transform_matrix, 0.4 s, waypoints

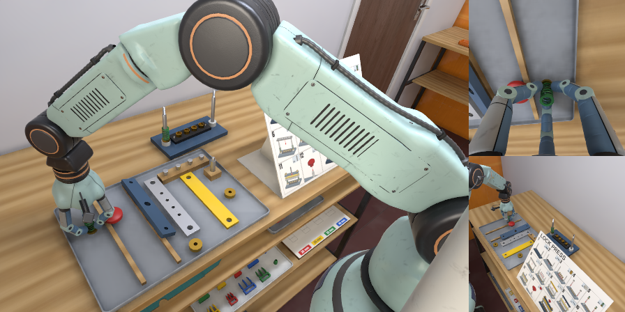R 480 370 30, 0 0 -100, 59 81 0, 17, tips 0 -16 146, 14 8 147, -14 8 146. Base. Camera -29 428 612, 57 -52 -64, -61 -79 9
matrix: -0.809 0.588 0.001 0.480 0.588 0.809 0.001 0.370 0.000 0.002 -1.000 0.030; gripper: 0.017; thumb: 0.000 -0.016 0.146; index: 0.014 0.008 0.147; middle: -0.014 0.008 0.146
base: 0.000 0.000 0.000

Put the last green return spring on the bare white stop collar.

matrix: -0.815 0.579 -0.001 0.481 0.579 0.815 0.007 0.369 0.005 0.005 -1.000 0.045; gripper: 0.001; thumb: 0.000 -0.013 0.145; index: 0.010 0.005 0.145; middle: -0.010 0.006 0.144
